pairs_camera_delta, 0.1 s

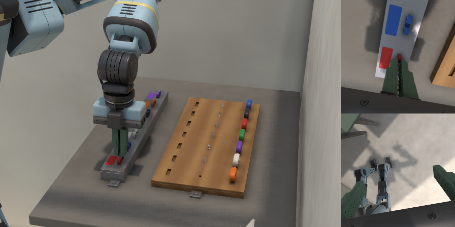R -597 -15 898, -1 90 44, -72 30 -63, 110. L -117 85 1326, -2 90 44, 98 11 -19, 4. Base. Camera 720, 1 -90 -44

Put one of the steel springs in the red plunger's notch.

R: position x=+0 y=+0 z=+0 | L: position x=+0 y=+2 z=+1 rotation rx=-0.1 ry=+0.0 rz=-0.1 grip=-4
